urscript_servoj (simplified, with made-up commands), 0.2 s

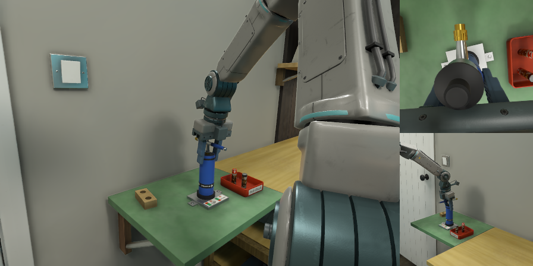R joints -126 -23 -140 112 -15 41 169, 517 -161 954, 19 2 -98, 7 -100 0, 46. Torso joints 473. Base. Camera -28 217 1174, 82 -52 -21, -53 -85 3
servoj([-2.1926, -0.3933, -2.4455, 1.9601, -0.2695, 0.7102, 2.9464])
rq_move(149)
set_torso([0.473])
set_base([0.000, 0.000, 0.0000])

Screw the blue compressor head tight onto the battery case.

servoj([-2.2836, -0.3623, -2.5572, 1.9634, -0.2088, 0.7018, 3.0066])
rq_move(163)
set_torso([0.474])
set_base([0.000, 0.000, 0.0001])
